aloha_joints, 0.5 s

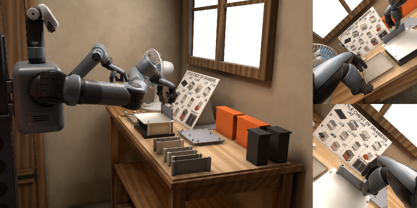R joints 79 11 -61 74 36 -84 71, 656 147 916, 7 1 -100, 100 4 8, 19, tips 17 29 124, 25 65 124, 6 64 124, -13 40 67. L joints 7 56 23 130 59 -100 23, 478 399 959, 0 0 -100, -100 0 0, 50, tips 17 -13 124, 27 -80 125, 6 -80 124, -13 -40 67. Torso joints 515. Base. Camera 0 -1383 1262, 36 91 -21, 93 -36 1
[0.121, 0.971, 0.405, 2.269, 1.031, -1.751, 0.401, 0.52, 0.017, -0.013, 0.124, 0.027, -0.080, 0.125, 0.006, -0.080, 0.124, -0.013, -0.040, 0.067, 1.385, 0.199, -1.067, 1.292, 0.631, -1.468, 1.242, 0.20, 0.017, 0.029, 0.124, 0.025, 0.065, 0.124, 0.006, 0.064, 0.124, -0.013, 0.040, 0.067, 0.515, 0.000, 0.000, 0.000]

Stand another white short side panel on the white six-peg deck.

[0.122, 0.972, 0.405, 2.269, 1.032, -1.752, 0.402, 0.52, 0.017, -0.013, 0.124, 0.026, -0.080, 0.125, 0.006, -0.080, 0.125, -0.013, -0.040, 0.067, 1.234, 0.489, -0.988, 1.657, 0.766, -1.346, 0.918, 0.20, 0.017, 0.029, 0.124, 0.025, 0.066, 0.124, 0.006, 0.064, 0.124, -0.013, 0.040, 0.066, 0.514, 0.000, 0.000, 0.000]
